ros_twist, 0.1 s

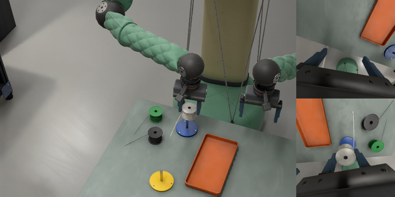R 825 -22 119, 0 0 -100, 0 -100 0, 54. L 799 221 119, 0 0 -100, 0 -100 0, 110. Camera 2031 197 1414, -67 -21 -71, -26 96 -3

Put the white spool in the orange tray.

right_twist: {linear: {x: 0.149, y: 0.134, z: 0.021}, angular: {x: 0.00, y: 0.01, z: 0.06}}
right_gripper: {position: 0.044}
left_twist: {linear: {x: 0.004, y: -0.005, z: -0.003}, angular: {x: 0.00, y: 0.00, z: 0.00}}
left_gripper: {position: 0.110}
